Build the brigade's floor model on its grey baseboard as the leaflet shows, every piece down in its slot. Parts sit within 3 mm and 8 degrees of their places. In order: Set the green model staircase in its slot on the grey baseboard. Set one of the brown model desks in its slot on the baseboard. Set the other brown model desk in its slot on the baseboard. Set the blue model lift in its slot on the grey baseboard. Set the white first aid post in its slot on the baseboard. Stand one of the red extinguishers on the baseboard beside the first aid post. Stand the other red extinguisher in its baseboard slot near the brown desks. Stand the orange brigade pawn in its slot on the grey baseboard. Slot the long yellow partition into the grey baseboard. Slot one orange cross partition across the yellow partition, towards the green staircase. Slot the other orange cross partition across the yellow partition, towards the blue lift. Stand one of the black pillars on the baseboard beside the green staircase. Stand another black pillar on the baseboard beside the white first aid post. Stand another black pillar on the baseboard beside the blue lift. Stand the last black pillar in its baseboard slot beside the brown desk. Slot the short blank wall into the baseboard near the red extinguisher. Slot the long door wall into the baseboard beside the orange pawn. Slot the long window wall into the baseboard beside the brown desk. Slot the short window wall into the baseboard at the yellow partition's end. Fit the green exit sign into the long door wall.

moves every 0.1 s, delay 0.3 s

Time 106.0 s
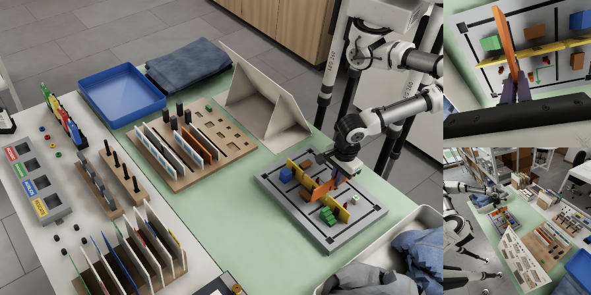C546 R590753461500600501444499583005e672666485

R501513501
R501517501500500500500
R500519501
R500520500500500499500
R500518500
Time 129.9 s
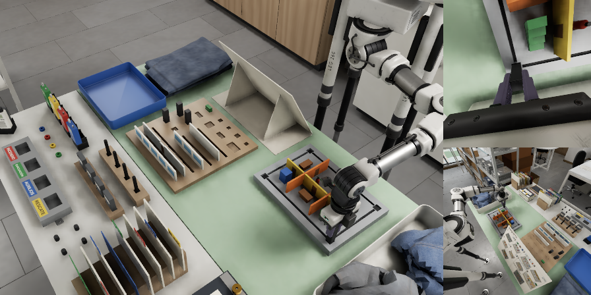C546 R583765424500600501582500557019e657690472

Re498498499
hold
hold
R500500500500500500511
hold
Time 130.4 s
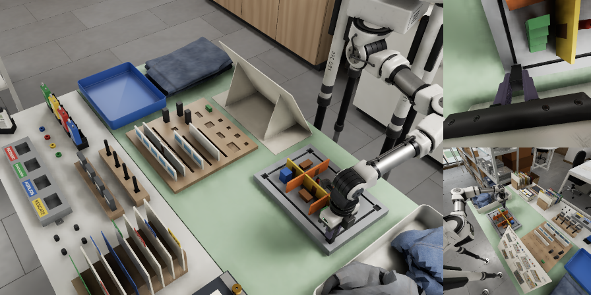C546 R583767424500600500582500557019e657690472

hold
hold
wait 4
R500490500
R500480500
R500472500
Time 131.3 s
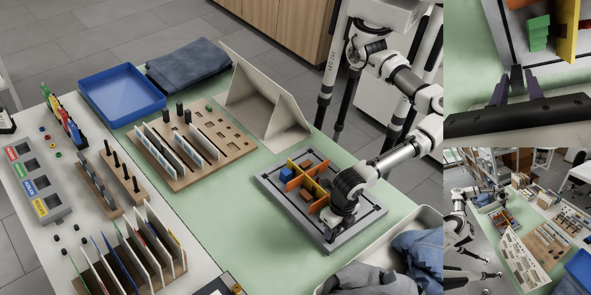C546 R583767424500600500582500557030e657690472

R500471501e502484502
R500475500e501484502
R500481500
R500490500
hold
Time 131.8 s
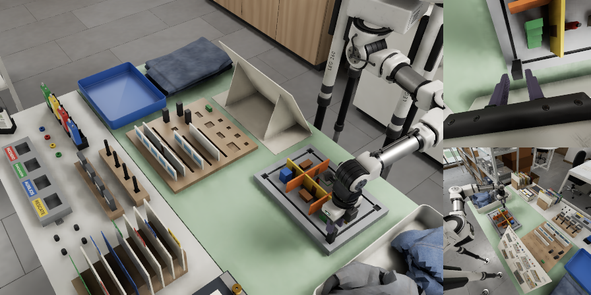C546 R583758424500600500582500557030e657686472

hold
hold
B499498500
B498493500
B497486500
R499499501 B496479500
